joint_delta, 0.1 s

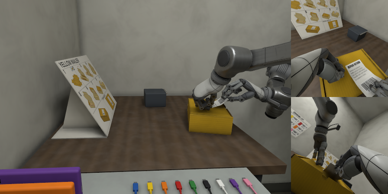R joints 14 20 -69 83 -85 -71 114, 542 -29 105, 87 -1 -49, 49 -1 87, 0, tips 18 45 133, 26 56 135, 7 56 135, -11 47 60. L joints 50 39 -73 93 55 -42 72, 629 39 86, -34 -47 -81, -94 17 29, 0, tips 17 -44 134, 26 -55 135, 7 -52 134, -11 -45 65. Torso joints 857. Base. Camera 799 795 315, 10 -96 -26, -99 -10 1

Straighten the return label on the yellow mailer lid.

R508502510515513509482500t500517493i497490496m499492496r500499500 L499499499497501500499500t500498499i500502499m500499501r500500500
